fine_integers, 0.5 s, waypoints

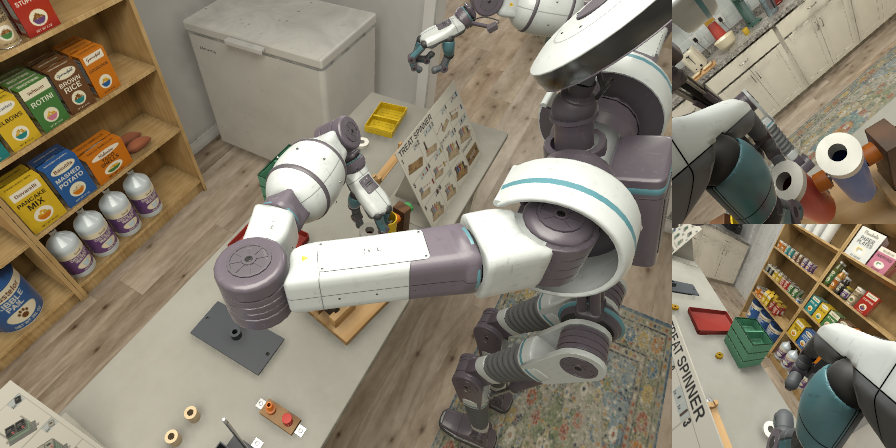R 537 -411 1154, 15 14 -98, 77 61 20, 15, tips 24 33 133, 26 83 135, 9 54 93. L 426 130 1036, -1 -1 -100, 98 -19 0, 29, tips 22 -24 153, 22 -90 154, 9 -56 78. Base. Camera 73 762 1907, 38 -53 -76, -85 -53 -6
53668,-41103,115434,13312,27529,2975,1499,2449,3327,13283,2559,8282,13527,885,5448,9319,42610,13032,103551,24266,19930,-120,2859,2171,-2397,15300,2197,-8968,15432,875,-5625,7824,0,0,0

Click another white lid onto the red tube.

53654,-41136,115460,13138,27553,2850,1508,2455,3259,13344,2585,8353,13457,887,5465,9238,42579,13021,103244,24237,19949,-29,1248,2271,-4502,14892,2488,-6846,14951,878,-5628,7816,11,-41,0
